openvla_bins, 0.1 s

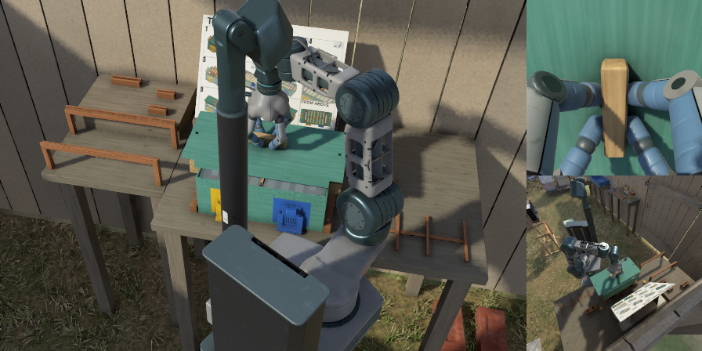R 11 -96 1510, -2 71 70, 83 -38 41, 29, tips 0 -23 156, 25 0 156, 0 25 156, -24 0 156. Base. Camera 1223, 2 -71 -70

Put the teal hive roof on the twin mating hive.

128 129 129 128 128 128 23 128 128 128 128 128 128 128 128 128 128 128 128 128 128 128
